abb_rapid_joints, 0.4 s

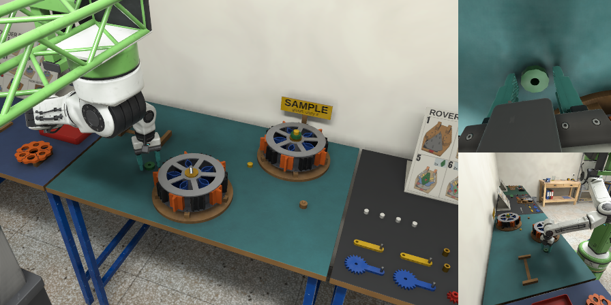R joints -81 69 112 91 -67 -70 -62, 698 205 18, 0 0 -100, 68 -73 0, 53. Torso joints 537. Base. Camera -287 -543 984, 73 32 -60, 40 -92 0
MoveAbsJ [-80.5,68.7,112.2,90.8,-66.9,-70.0,-62.0], vmax, fine, tool0;
g_MoveTo 52.8;
Set_torso [537.1];
Set_base [0.0,0.0,0.0];

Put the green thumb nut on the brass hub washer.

MoveAbsJ [-80.6,68.7,112.2,90.9,-66.8,-69.9,-62.0], vmax, fine, tool0;
g_MoveTo 26.9;
